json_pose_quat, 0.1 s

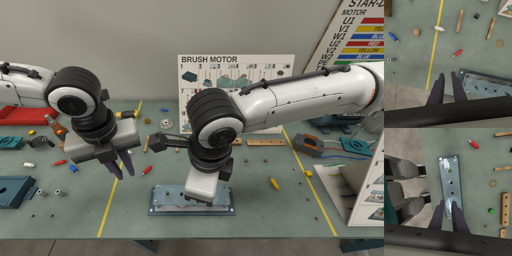R 303 -25 121, 1 1 -100, 97 -26 0, 20. L 358 180 119, -1 1 -100, 36 -93 -1, 19. Base. Head 0 48. Camera 149 0 530, 67 0 -74, 0 -100 0
{"right": {"position": [0.303, -0.025, 0.121], "rotation": [0.002, -0.794, -0.608, -0.006], "gripper": 0.020}, "left": {"position": [0.358, 0.180, 0.119], "rotation": [0.006, -0.983, -0.182, 0.002], "gripper": 0.019}, "base": [0.000, 0.000, 0.000], "head": [0.000, 0.839]}

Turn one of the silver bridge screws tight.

{"right": {"position": [0.303, -0.076, 0.105], "rotation": [0.000, -0.794, -0.607, -0.001]}, "left": {"position": [0.347, 0.123, 0.100], "rotation": [0.000, -0.940, -0.342, 0.001]}}
